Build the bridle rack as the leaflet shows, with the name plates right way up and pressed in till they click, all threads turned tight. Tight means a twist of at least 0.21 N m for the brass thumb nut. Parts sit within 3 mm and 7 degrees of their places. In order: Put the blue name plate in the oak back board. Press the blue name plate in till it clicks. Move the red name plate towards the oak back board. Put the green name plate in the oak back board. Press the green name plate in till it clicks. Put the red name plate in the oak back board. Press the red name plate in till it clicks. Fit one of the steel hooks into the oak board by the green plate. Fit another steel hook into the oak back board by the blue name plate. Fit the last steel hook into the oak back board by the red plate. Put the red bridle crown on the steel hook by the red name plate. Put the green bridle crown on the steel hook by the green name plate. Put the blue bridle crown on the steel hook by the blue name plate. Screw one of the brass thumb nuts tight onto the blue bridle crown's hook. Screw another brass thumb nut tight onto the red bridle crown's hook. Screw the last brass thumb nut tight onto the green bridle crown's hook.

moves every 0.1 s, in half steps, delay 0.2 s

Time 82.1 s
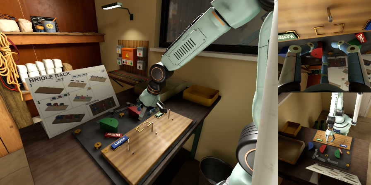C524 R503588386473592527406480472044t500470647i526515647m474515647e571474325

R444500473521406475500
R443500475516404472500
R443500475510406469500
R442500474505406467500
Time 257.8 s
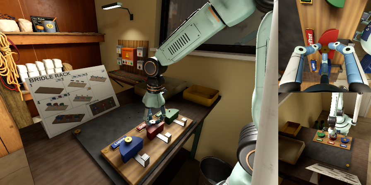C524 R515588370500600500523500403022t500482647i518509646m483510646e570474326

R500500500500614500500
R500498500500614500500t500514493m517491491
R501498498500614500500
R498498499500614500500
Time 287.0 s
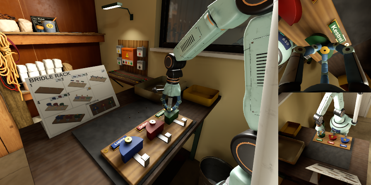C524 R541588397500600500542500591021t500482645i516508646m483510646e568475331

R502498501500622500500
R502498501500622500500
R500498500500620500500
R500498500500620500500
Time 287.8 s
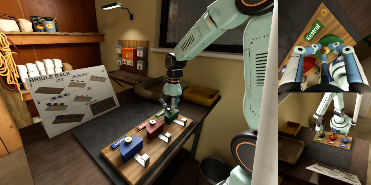C524 R541588398500600500579500439021t500482645i516509646m482510646e568475331

Rt500505498i491500496m508493496
R500498500500502500500t500504499i493501498m506494497
hold
hold
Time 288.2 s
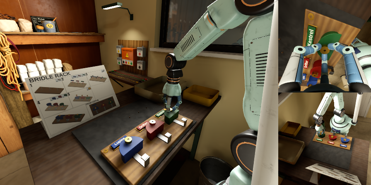C524 R541588398500600500556500417022t500482645i516509646m482510646e568475331

R498498499500498500500t500502499i497500498m504497498
R498500499500488500500t500500499i500499500m501500500
R498500499500450500500t500498500i502500500m498501500
R498498499500412500500t500496500i503501500m497502500
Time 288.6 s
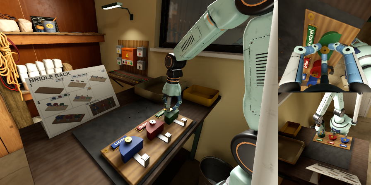C524 R541588398500600500557500418023t500481646i516510646m482510646e568475331

R500500500500392500500
R501500498500388500500
R501500498500388500500t500499500i502501500
R498500499500388500500t500499500
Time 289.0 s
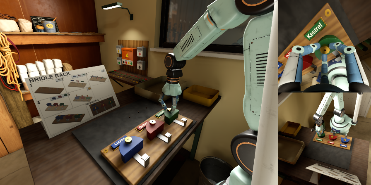C524 R541588397500600500595500469029t500478646i519511646m479511647e568475331

R500500500500388500500t500498500i502501500
R501500498500388500500
R501500498500386500500
R501500498498388499500m500501500
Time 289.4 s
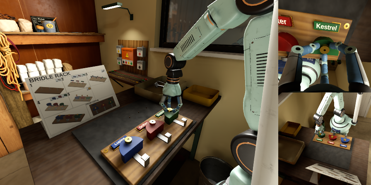C524 R541588397500600500587500549032t500476646i521512646m479512647e568475331

R500500500498390499500
R500500500499388502500
R500500500499386502500t500500501
R503500499500388500500
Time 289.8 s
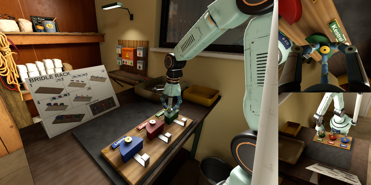C524 R541588397500600500521500598033t500475646i521513646m479513647e568475331

R502500501500390500500
R502500501500390500500
R502500501500388500500
R500500500500388500500
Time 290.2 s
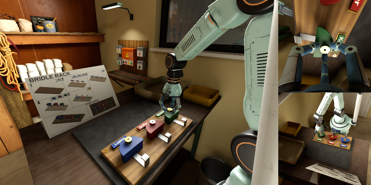C524 R541588397500600500442500581033t500475647i521513646m479513647e569475331

R500500500500388500500
R499500502500388500500
R501500503500388500500
R500500500500388500500
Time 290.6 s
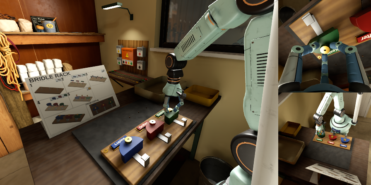C524 R541588397500600500401500512033t500475647i521513646m479513647e569475331

R500500500500386500500
R500500500500386500500
R499500502500390500500
R499500502500390500500
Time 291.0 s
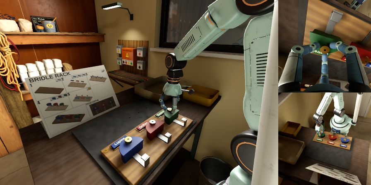C524 R541588397500600500425500434033t500475647i521513646m479513647e568475331

R500500500500386500500
R500500500502396501500
R500500500502434501500
R500500500500476500500
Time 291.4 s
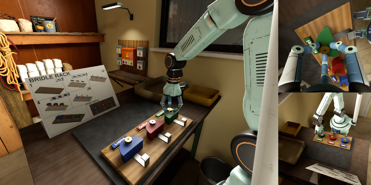C524 R541588397500600500498500400033t500475647i521513646m479513647e568475331

hold
hold
R500500500500502500500t500506500i497498501m504497500
R500500500500504500500
R500500500500506500500t500506500i496498500m504497500
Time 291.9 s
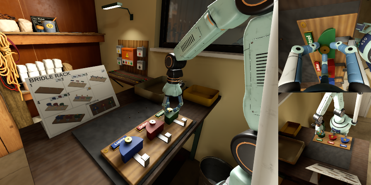C524 R541588397500600500518500402033t500475647i521513646m479513647e568475331

R500500500500514500500t500504500i495497500m501500500
R500500500500550500500t500503498i496498498m504498498
R502500501500588500500t500506497i493496496m508495496
R503500499500606500500t500507497i492496496m509494496
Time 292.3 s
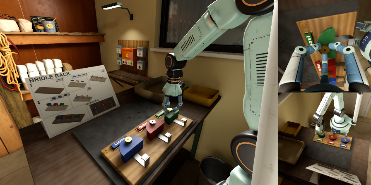C524 R541588397500600500512500401025t500481647i518511647m481511647e568475331

R501500498500612500500t500507497i491496496m509494496
R501498498500612500500i490495495m510493495
R501498498500610500500t500508496
R501500498500612500500
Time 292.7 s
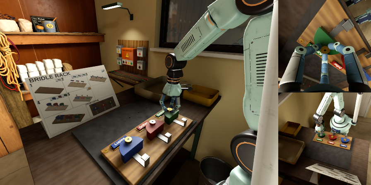C524 R541588397500600500442500418022t500482646i517509646m483510646e568475331

R501498498500612500500
R498498499500612500500
R498498499500612500500
R498498499500612500500
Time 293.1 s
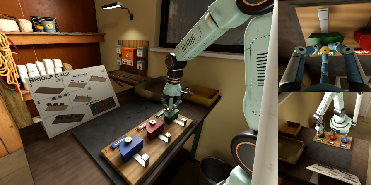C524 R541588397500600500401500487021t500483646i517509646m483510646e569475331

R498498499500612500500
R498498499500612500500
R498498499500612500500
R499498502500612500500
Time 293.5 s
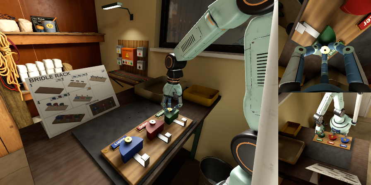C524 R541588397500600500424500565021t500482646i517509646m483510646e568475331

R499498502500612500500
R499498502502612501500i489496495
R499498502502612501500
R499498502500612500500
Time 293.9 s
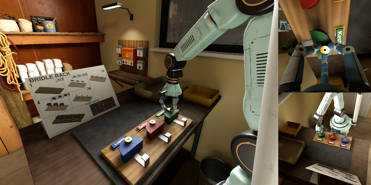C524 R541588397500600500496500600021t500482646i517509646m483510646e568475331

R499498502500612500500
R499498502500612500500
R499498502502610501500
R501498503502612501500
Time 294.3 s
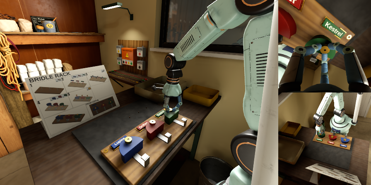C524 R541588397500600500572500569021t500482646i517509646m483509646e568475331

R502498501500612500500
R502498501500612500500
R502498501500612500500
R502498501500612500500
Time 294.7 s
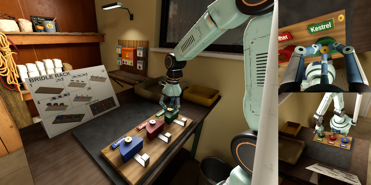C524 R541588397500600500600500493021t500482646i517509646m483509646e568475331

R502498501500604500500
R502498501500566500500
hold
hold
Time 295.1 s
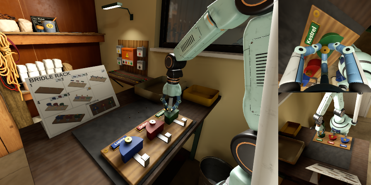C524 R541588397500600500564500423021t500482646i517509646m482509646e568475331

hold
Rt500504498i495498498m505497498
R500498500501490498500t500499500i500499500m501500500
R500498500501450498500t500498500i502501500m498501500
R500498500500410500500t500496500i504502500m497502500
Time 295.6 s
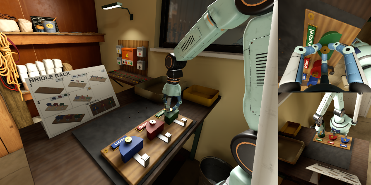C524 R541588397499600500556500417022t500482646i517510646m482510646e568475331

R500498500500392500500
R498500499500390500500m498502500
R499500497498386499500t500497500m499501500
R501500498498386499500
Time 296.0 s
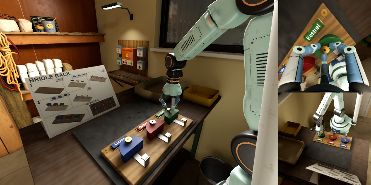C524 R541588397500600501591500458029t500478646i520511646m479511646e568475331

R500500500500388500500
R500500500499390502500i501501500
R501500498500388500500
R501500498500388500500
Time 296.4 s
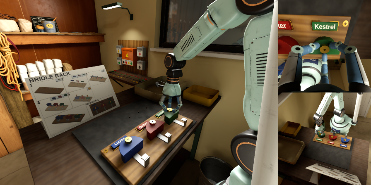C524 R541588397500600500592500540032t500476646i521512646m478512647e568475331

R501500498500388500500
R500500500500388500500
R500500500500388500500
R502500501498390499500
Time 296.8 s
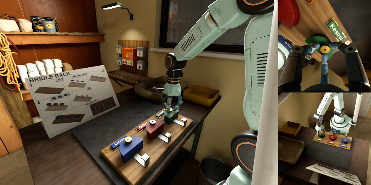C524 R541588397500600500532500595033t500475646i522513646m478512647e569475331

R502500501498388499500
R502500501500388500500
R500500500500388500500
R500500500500388500500
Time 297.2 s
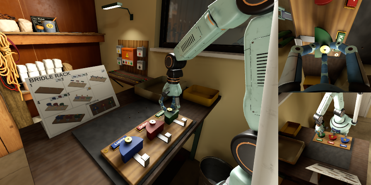C524 R541588397500600500451500587033t500475646i522513646m478512647e568475331

R500500500500388500500
R502500501500388500500
R502500501500388500500
R499500502500388500500
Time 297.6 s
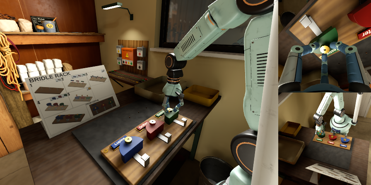C524 R541588397500600500402500522033t500475646i522513646m478512647e569475331

R499500502500390500500
R499500502500390500500
R500500500500388500500
R500500500500386500500
